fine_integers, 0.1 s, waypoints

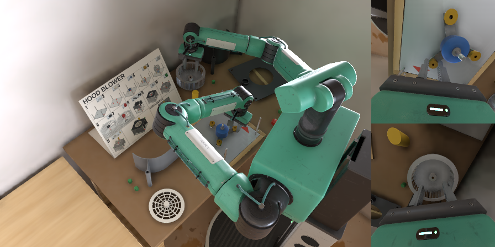R 686 -373 87, 0 0 -100, 96 27 0, 48. L 343 -208 37, 0 1 -100, 100 -8 0, 24. Base. Camera 52 632 1277, 32 -48 -81, -83 -55 0
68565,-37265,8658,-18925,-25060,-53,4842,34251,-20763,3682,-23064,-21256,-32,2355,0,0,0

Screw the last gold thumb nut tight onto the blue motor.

68557,-37296,8632,-18925,-25060,-45,4842,34200,-20772,3690,-22689,-21621,72,3355,-18,-44,-8
